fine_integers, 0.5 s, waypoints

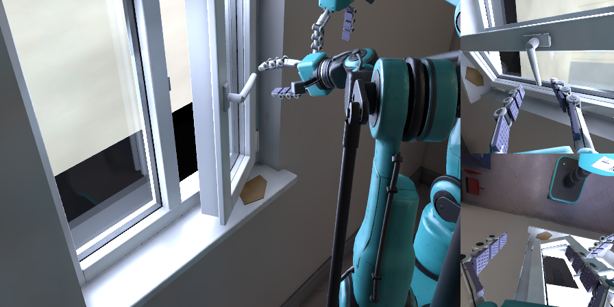R 478 -357 497, 0 0 -100, 0 100 0, 116. L 521 -177 469, 91 -1 -41, 40 21 89, 60. Camera -152 676 1051, 56 -58 -59, -73 -68 -3
47770,-35703,49735,-12,-31398,-23,11600,52069,-17711,46891,13251,16212,8467,5953

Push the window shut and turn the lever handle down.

47763,-35708,49727,-12,-31408,-2,11598,52382,-17803,46766,13426,15725,8570,5954
